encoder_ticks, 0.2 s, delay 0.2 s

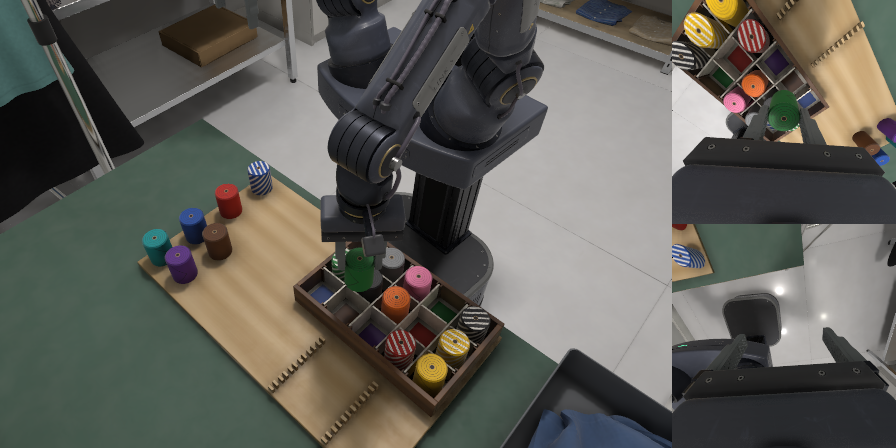R joints -10 -13 -13 121 -24 73 5, 281 -301 261, 0 0 -100, 0 -100 0, 110. L joints -16 30 -30 96 -6 54 43, 477 283 157, 0 -1 -100, 76 -65 1, 44. Torso joints 502. Base. Camera 806 611 780, -43 -49 -76, -75 66 -1
1933,1896,1904,3424,1774,2877,2106,110,1863,2392,1706,3138,1982,2660,2535,44,502,0,0,2048

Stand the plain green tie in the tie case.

1933,1897,1904,3424,1774,2876,2106,110,1936,2282,1667,3246,1942,2621,2431,39,502,0,0,2048
